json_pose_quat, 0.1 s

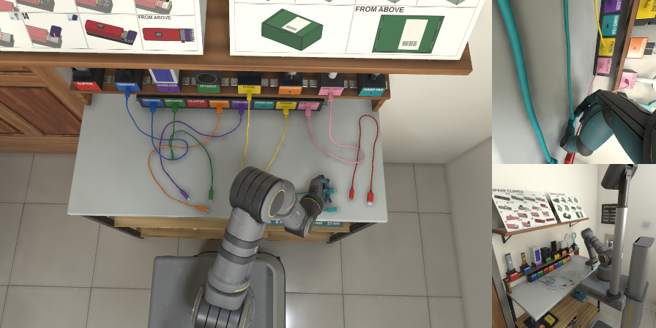R 386 -295 1, 8 -71 -70, 99 10 1, 9, tips 13 24 90, 14 55 91, 5 37 62. Base. Camera 117 -52 1145, 29 1 -96, 2 -100 0
{"arm": {"position": [0.386, -0.295, 0.001], "rotation": [0.290, 0.619, 0.684, -0.256], "gripper": 0.009, "thumb": [0.013, 0.024, 0.090], "index": [0.014, 0.055, 0.091], "middle": [0.005, 0.037, 0.062]}, "base": [0.000, 0.000, 0.000]}

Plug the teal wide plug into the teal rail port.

{"arm": {"position": [0.384, -0.295, 0.000], "rotation": [0.286, 0.618, 0.685, -0.258], "gripper": 0.004, "thumb": [0.014, 0.027, 0.090], "index": [0.014, 0.050, 0.091]}}
